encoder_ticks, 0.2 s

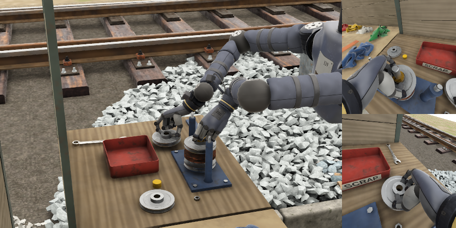R joints 73 47 -102 98 26 -53 123, 617 -204 34, 24 36 -90, 83 -56 0, 20, tips 17 24 108, 16 74 108, 6 45 63, -10 43 56, -22 42 51. L joints 89 7 -108 105 49 -99 166, 518 -14 123, 36 -24 -90, -56 -83 0, 29, tips 16 -16 107, 16 -77 108, 6 -43 74, -10 -40 66, -21 -39 59. Torso joints 718. Base. Camera 715 1505 929, -6 -90 -42, -100 7 -1
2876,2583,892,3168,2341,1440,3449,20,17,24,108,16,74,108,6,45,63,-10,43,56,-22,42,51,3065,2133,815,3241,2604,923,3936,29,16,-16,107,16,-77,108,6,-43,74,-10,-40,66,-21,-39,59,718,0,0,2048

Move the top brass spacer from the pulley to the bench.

2855,2575,887,3153,2312,1450,3469,5,21,56,89,24,40,86,6,45,62,-10,43,56,-21,41,51,3057,2134,806,3242,2595,928,3943,29,15,-16,107,16,-77,108,6,-43,75,-10,-40,65,-22,-39,59,720,0,0,2048
